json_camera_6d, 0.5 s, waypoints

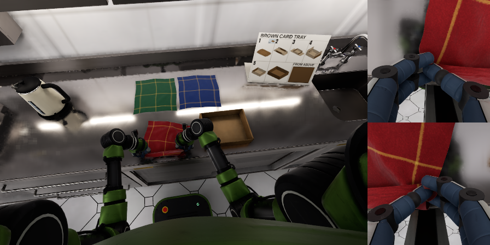R 5 135 883, 0 48 88, 99 -12 7, 0, tips 0 -4 144, 12 0 146, -12 4 147. L -213 163 868, 0 48 88, 98 -15 9, 0, tips 0 1 143, 12 -3 147, -12 0 145. Base. Camera 873, 0 -48 -88
{"right": {"position": [0.005, 0.135, 0.883], "rotation": [-0.139, -0.869, 0.475, 0.990, -0.122, 0.067], "gripper": 0.000, "thumb": [0.000, -0.004, 0.144], "index": [0.012, 0.000, 0.146], "middle": [-0.012, 0.004, 0.147]}, "left": {"position": [-0.213, 0.163, 0.868], "rotation": [-0.177, -0.865, 0.469, 0.984, -0.154, 0.086], "gripper": 0.000, "thumb": [0.000, 0.001, 0.143], "index": [0.012, -0.003, 0.147], "middle": [-0.012, 0.000, 0.145]}, "base": [0.000, 0.000, 0.000]}

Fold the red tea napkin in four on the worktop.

{"right": {"position": [0.009, 0.133, 0.853], "rotation": [-0.047, -0.896, 0.441, 0.999, -0.043, 0.020], "gripper": 0.001, "thumb": [0.000, 0.025, 0.125], "index": [0.012, -0.021, 0.133], "middle": [-0.012, -0.022, 0.132]}, "left": {"position": [-0.211, 0.147, 0.846], "rotation": [-0.143, -0.888, 0.437, 0.990, -0.124, 0.071], "gripper": 0.000, "thumb": [0.000, -0.024, 0.127], "index": [0.012, 0.022, 0.132], "middle": [-0.012, 0.018, 0.134]}, "base": [0.000, 0.000, 0.000]}
